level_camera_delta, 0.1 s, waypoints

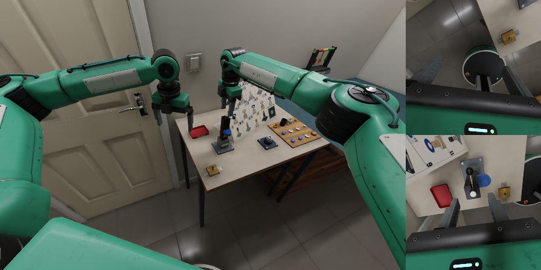R 106 382 573, 0 100 0, 37 0 -93, 52. L -102 357 438, 0 100 0, 96 0 -27, 110. Base. Camera 625, 0 68 73, 100 0 0

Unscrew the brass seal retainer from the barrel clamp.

R501524502501499499497 L501501500500500500500 B500499500
